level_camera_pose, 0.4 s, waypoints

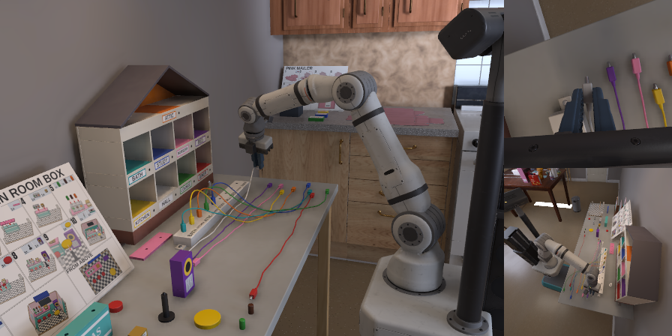R 8 473 1503, 8 94 34, 84 12 -52, 11. Base. Camera 562, -1 31 95, 100 3 0
R502618626508594534584512448011 B500500500

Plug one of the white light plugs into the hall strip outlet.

R495616610480598508565520427000
